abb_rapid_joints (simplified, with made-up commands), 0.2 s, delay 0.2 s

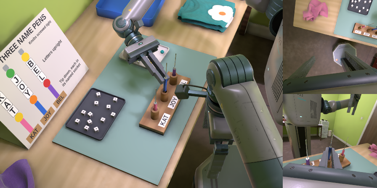R joints 93 43 -120 95 -8 71 65, 465 -104 132, -59 77 -26, 79 61 0, 12. L joints 132 63 -94 133 127 -101 73, 364 299 332, 0 0 -100, 0 -100 0, 128. Torso joints 624. Base. Camera 513 771 1098, 2 -64 -77, -100 -3 0
T_ROB_R: MoveAbsJ [92.8,43.3,-119.9,95.0,-7.6,71.0,64.9], v10, fine, tool0;
T_ROB_R: g_MoveTo 12.3;
T_ROB_L: MoveAbsJ [131.8,62.5,-93.7,132.7,127.2,-100.8,73.3], v10, fine, tool0;
T_ROB_L: g_MoveTo 128.0;
Set_torso [624.4];
Set_base [0.0,0.0,0.0];

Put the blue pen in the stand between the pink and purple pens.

T_ROB_R: MoveAbsJ [89.0,42.1,-119.9,92.4,-8.8,70.7,62.2], v100, fine, tool0;
T_ROB_R: g_MoveTo 9.3;
Set_base [0.0,0.1,0.0];
